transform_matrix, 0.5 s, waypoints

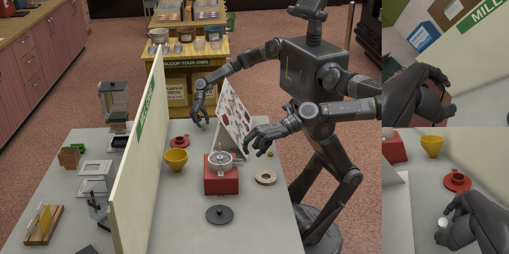R 378 -391 40, -22 48 -85, 91 42 0, 24, tips 15 20 124, 15 73 125, 6 44 75, -10 41 66, -21 39 59. L 462 393 361, 50 -4 -87, -86 8 -50, 35, tips 16 -22 124, 23 -72 125, 7 -72 125, -10 -40 66, -22 -39 59. Base. Camera 971 1421 1133, -24 -83 -50, -95 31 -7
right matrix: -0.353 0.909 -0.223 0.378 0.769 0.418 0.484 -0.391 0.533 -0.001 -0.846 0.040; gripper: 0.024; thumb: 0.015 0.020 0.124; index: 0.015 0.073 0.125; middle: 0.006 0.044 0.075; ring: -0.010 0.041 0.066; little: -0.021 0.039 0.059
left matrix: -0.087 -0.863 0.497 0.462 -0.996 0.076 -0.042 0.393 -0.002 -0.499 -0.867 0.361; gripper: 0.035; thumb: 0.016 -0.022 0.124; index: 0.023 -0.072 0.125; middle: 0.007 -0.072 0.125; ring: -0.010 -0.040 0.066; little: -0.022 -0.039 0.059
base: 0.000 0.000 0.000

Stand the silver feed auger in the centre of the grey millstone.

right matrix: -0.354 0.909 -0.222 0.378 0.770 0.418 0.482 -0.391 0.531 0.000 -0.847 0.035; gripper: 0.018; thumb: 0.015 0.024 0.124; index: 0.015 0.069 0.125; ring: -0.010 0.041 0.065; little: -0.021 0.040 0.059
left matrix: -0.087 -0.864 0.497 0.462 -0.996 0.076 -0.043 0.393 -0.001 -0.498 -0.867 0.361; thumb: 0.015 -0.022 0.124; ring: -0.010 -0.040 0.065; little: -0.021 -0.039 0.059
